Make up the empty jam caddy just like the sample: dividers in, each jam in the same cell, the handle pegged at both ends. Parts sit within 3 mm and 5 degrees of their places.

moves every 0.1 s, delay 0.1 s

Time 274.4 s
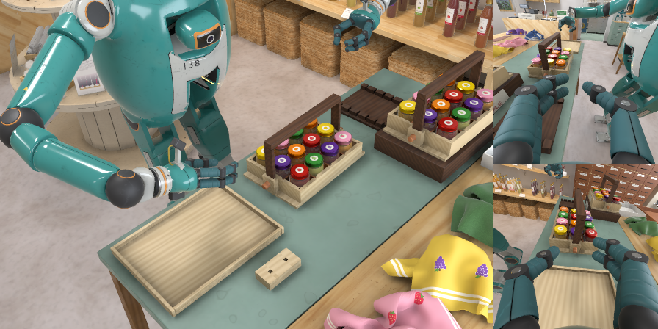C541 R467687471572534560568479430050t500466646i512533647m488533646e365659478 L552686593436525427425501566020t500519645i512482647m488482647e544630680

done
